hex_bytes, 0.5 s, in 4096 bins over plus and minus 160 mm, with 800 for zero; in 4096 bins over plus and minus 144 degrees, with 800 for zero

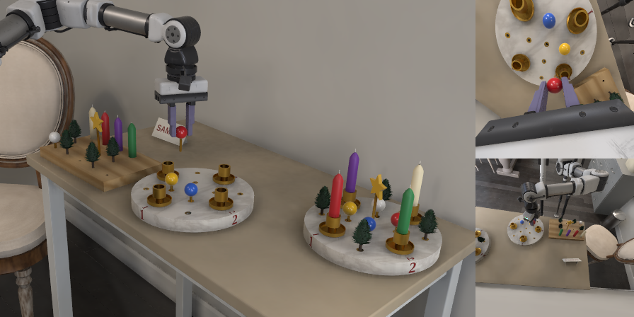R -111 419 1214, 0 100 0, -92 0 -40, 28. Base. Camera 575, 2 37 93, 100 -5 0

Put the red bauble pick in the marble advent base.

BE359B9FF800800800FFF800800800
